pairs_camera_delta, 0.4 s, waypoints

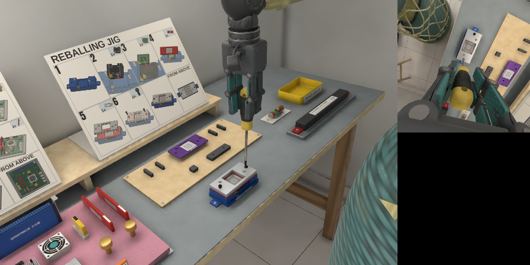R 104 -61 751, 8 85 52, -77 -28 58, 31. Camera 570, -9 -84 -53

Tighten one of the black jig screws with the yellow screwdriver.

position x=+0 y=+0 z=+0 rotation rx=-3.8 ry=-41.0 rz=-25.3 grip=-8
